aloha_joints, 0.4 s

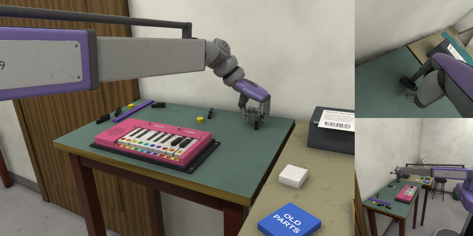R joints 15 82 291 -36 -68 73, 823 -308 883, 0 0 -100, 19 -98 0, 5, tips 15 30 122, 16 65 123, 7 36 87, -9 32 78, -18 32 70. Torso joints 694. Base. Camera 31 -453 1214, 83 42 -37, 43 -90 -7
[0.267, 1.428, 0.291, -0.624, -1.183, 1.282, 0.06, 0.015, 0.030, 0.122, 0.016, 0.065, 0.123, 0.007, 0.036, 0.087, -0.009, 0.032, 0.078, -0.018, 0.032, 0.070, 0.694, 0.000, 0.000, 0.000]

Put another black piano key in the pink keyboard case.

[0.268, 1.427, 0.291, -0.623, -1.183, 1.283, 0.00, 0.018, 0.037, 0.122, 0.018, 0.058, 0.122, 0.007, 0.036, 0.086, -0.009, 0.031, 0.077, -0.018, 0.033, 0.071, 0.694, 0.000, 0.000, 0.000]
